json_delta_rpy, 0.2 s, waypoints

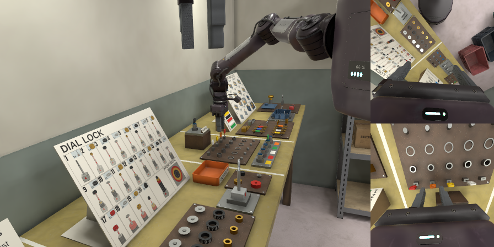R 138 -754 76, 0 0 -100, 69 72 0, 36. L 513 -6 476, 0 0 -100, 0 100 0, 110. Base. Camera 673 413 471, -28 -92 -27, -95 31 -6

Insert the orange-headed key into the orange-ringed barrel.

{"right": {"position": {"x": -0.7, "y": 1.3, "z": 0.5}, "rotation": {"roll": -0.2, "pitch": 0.3, "yaw": 0.0}}, "left": {"position": {"x": 0.0, "y": 0.6, "z": 0.0}, "rotation": {"roll": -0.1, "pitch": 0.0, "yaw": 0.0}}, "base": {"forward": 0.1, "left": 0.1, "turn_left": 0.0}}
